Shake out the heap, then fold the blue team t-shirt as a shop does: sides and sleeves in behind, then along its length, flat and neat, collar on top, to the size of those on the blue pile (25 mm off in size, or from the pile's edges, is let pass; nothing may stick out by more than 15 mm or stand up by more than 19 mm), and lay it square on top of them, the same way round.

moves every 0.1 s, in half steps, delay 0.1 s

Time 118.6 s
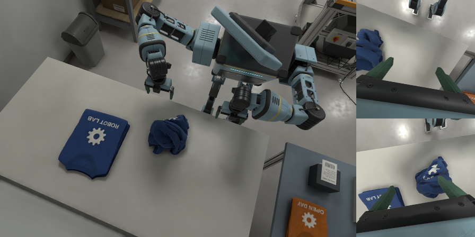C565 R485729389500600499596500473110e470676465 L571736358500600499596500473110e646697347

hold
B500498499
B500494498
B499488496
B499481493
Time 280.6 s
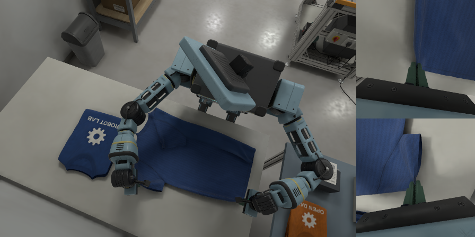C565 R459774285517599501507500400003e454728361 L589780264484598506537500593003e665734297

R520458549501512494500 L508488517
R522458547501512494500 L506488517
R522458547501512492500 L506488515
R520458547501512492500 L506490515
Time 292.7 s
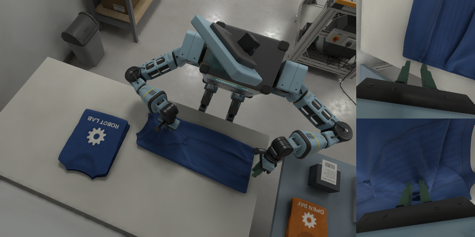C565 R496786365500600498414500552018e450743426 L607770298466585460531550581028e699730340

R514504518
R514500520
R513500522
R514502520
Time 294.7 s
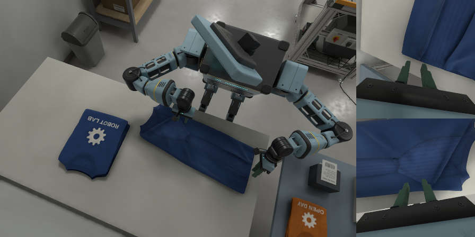C565 R515764370498600493407501536032e451727412 L607770298466585460531550581028e699730340

hold
R500500500
hold
R502500486500502500500e505490489 L493498507504494499500
R505500458502508502500e512476467 L480496518510484497500
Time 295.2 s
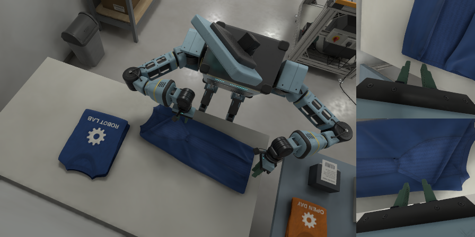C565 R515764370498600493407501537032e451727411 L607770298466586461531550581028e699730340

R508500436501514504500e524480451 L471496525516476498500e458504465
R511502429500516504500e529486447 L468496528518474498500e450502464
R511502431500516504500e530486451 L468496528518474498503
R508500433500516504500e530488453 L468496530519474496500
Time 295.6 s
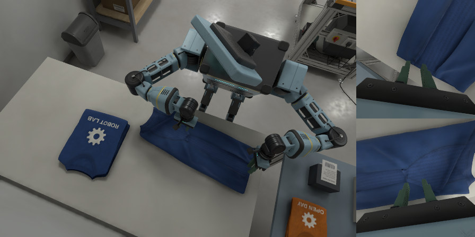C565 R517765357495600495411498546032e455723402 L600769304474590466517539591028e692731334

R508500433500516504500 L466496530519474496500
R510502433501514504500 L466496530519474496500
R511498431501514504500e538484456 L468494528518474498500
R510500433500516504500e537482460 L468496530518474498500
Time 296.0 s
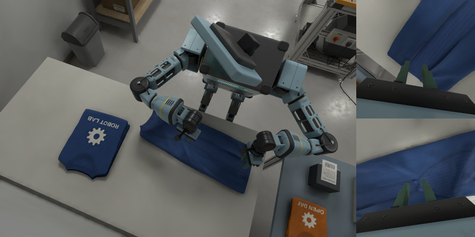C565 R519765342492600497417495555032e463722392 L593768310482595474499526597031e680733327

R510500433500516504503e539488460 L468496530518474498500
R508502433500514504500e541494461 L468496530519474496500
R508500433500514504500 L466494530519474496503
R510500433500516502500 L466494530518474498500e456486484
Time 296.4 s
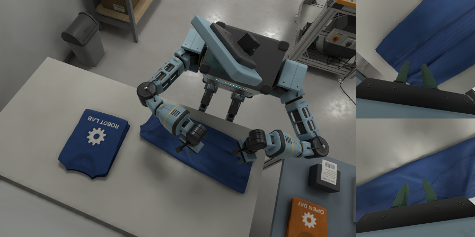C565 R521765327489599498424492565035e471719383 L586767317488598485480512597031e669734323

R510500433500516502500 L468496530518474498500e459482487
R510500433500514504500 L466494530518474498500e461482487
R510500433500514504500 L466496530518476498500e461486489
R510498433500516504500 L466494530516474498500e459496493
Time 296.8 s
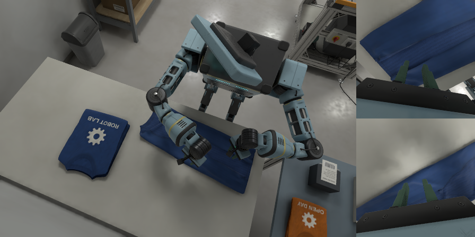C565 R523765313487599501432490573035e483717375 L579766324491600496461500592034e659732319

R510498433500516504500 L466494532519474496500e456500495
R511500431500514504500 L466494532519474496503e465486494
R507500446500510504500 L473496523514480498500e479478493
R503500474 Le492490497
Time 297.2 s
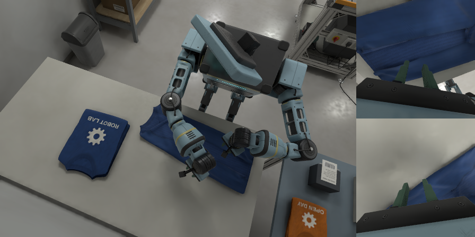C565 R525765298484599504441488580035e500715367 L572765330493599508444489582037e650730318

R501500494498502502500 L498498504
hold
L500500500
hold
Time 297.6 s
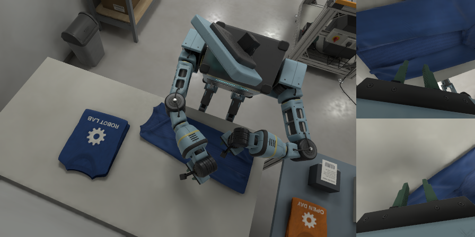C565 R525765297483599503442488581035e504715366 L571764331493599509443488581037e649728317

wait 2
B500500501
B501499508
B502498520
B504496535
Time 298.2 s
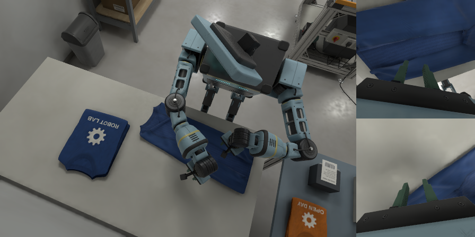C565 R527765296483599503442488580035e505715365 L572764331493599509442488581037e650728318

B505495548
B506494559
B507493567
B507492571
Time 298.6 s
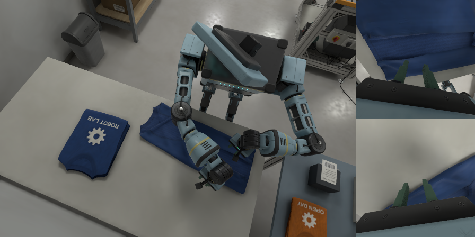C565 R544765288483599501431488572035e513715353 L584764328491599508432488572037e663728326

B508492573
B508493571
B507493567
B506494559
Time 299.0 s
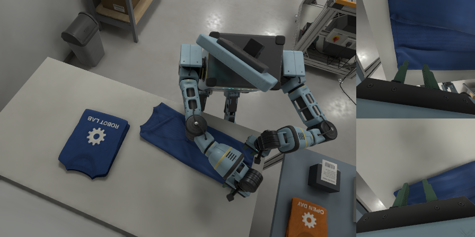C565 R573765279483599497418488555035e529715336 L604764327490599506418488556037e682728342

B505495548
B503496535
B502498521
hold
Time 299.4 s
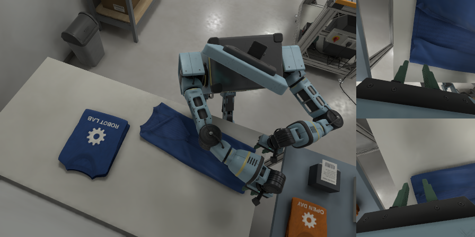C565 R595765277484599495410487542035e543715327 L618764329489599505410488543037e693728356

hold
hold
hold
hold
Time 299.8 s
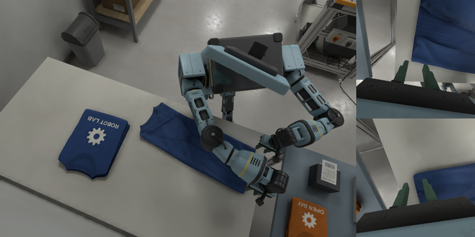C565 R597765277484599495410488541035e544715326 L619764329489599505410488542037e694728357

R501522508500500498500 L498522504
R500544518 L495546507498498498500
R500556520500502496500 L495556509
R500554520500502496500 L495554511498498498500
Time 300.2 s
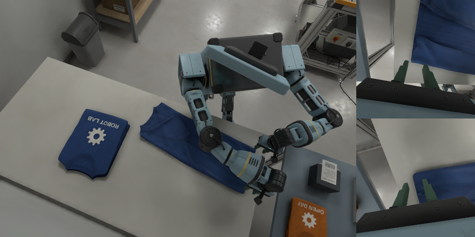C565 R597769279485599495410488541035e542718325 L619769330489599504410489541037e693731357

R500554520500502496500 L497554512499498496500
R502550520500502496500 L497552510500498496500
R501540512 L497538506500498498500
R500528504 L498528502
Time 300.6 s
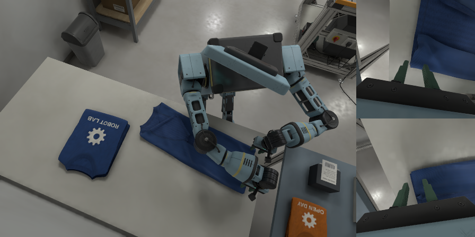C565 R597781283488599495410491543035e537724325 L618781332492600503409491540037e693737358

R500524500 L500520500
R500520500 L500518500
R500514500 L500512500
hold
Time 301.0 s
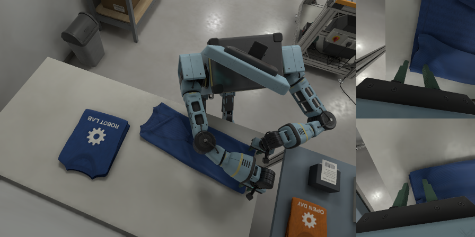C565 R597786283488599495410491543035e537727325 L617786332492600503408491539037e693739359

hold
hold
R500502500 L500504500
R500506500 L500506498
R500508500 L502508500
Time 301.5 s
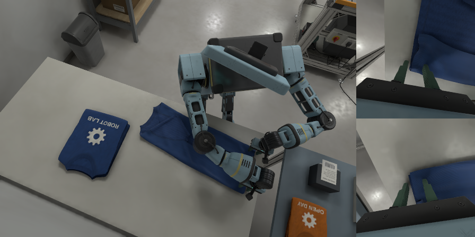C565 R597787283488599495410491543035e537728325 L617787332492600503408492539037e693740359

R500508500 L500508500
hold
hold
hold
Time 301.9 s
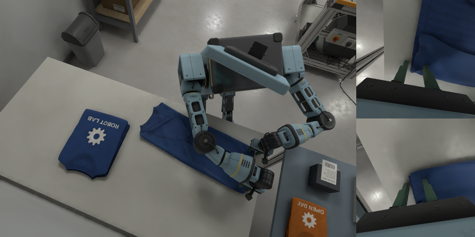C565 R597788283488599495410491543035e537728325 L617788332492600503408492539037e693740359

R498504500500500500495 L498502502500500500493
R496504501500500500489 L496502501500500500487
R494502503 L494502501
R494504503500500500490 L496502501500500500490
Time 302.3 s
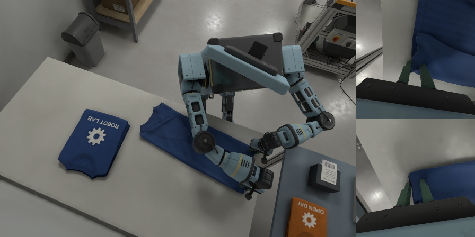C565 R596788284488599495410491543024e537728325 L617788332492600503408491539024e692741359

R494504503500500500490 L496502503
R494504501500500500496 L494502503500500500496
R494504501 L494504501
R492506501502500500495 L496504501500500500496
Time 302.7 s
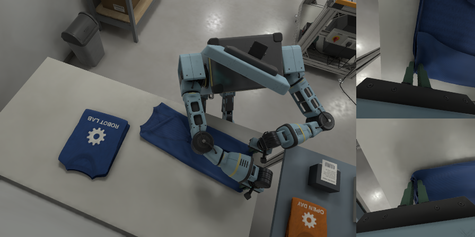C565 R595788284488599495410491543012e535728325 L616788333492600503408491539011e692741359

R492506503 L494504503
R494506503
R494506503500500500500 L494504501
R494506503500500500495 L494504503
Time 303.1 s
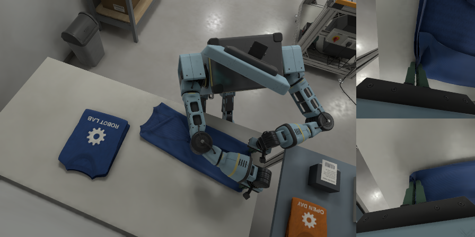C565 R594788285488599495410491543004e534728325 L615788333492600503408491539005e691741358

hold
hold
hold
R496490501 L500488500
R494474501 L502472498500502498500
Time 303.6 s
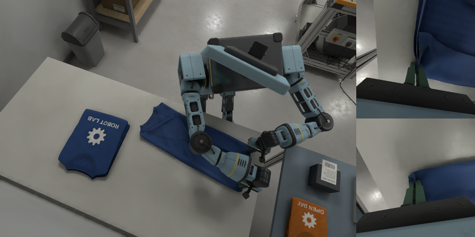C565 R594788285488599495410491542003e533729325 L614788334492600503408491539005e690741358

R494464501500502498500 L502462498500504498495
R494460501 L502462500500504500500
R496460501 L502462500500504500500
R496460501500502498500 L504460499500504498500
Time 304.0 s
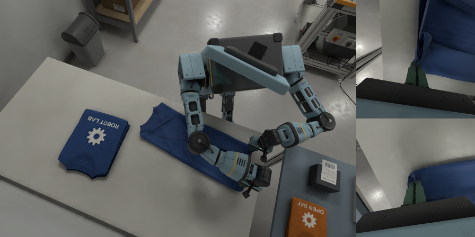C565 R592781286489599495410492543003e530725324 L614781334492600503409492541003e690738357

R496462503 L502460498500504498500
R494460503 L500462498500504498500
R489460507500502500500 L494460503500504498500
R483460510498504498500 L487458508498504498500e490468487
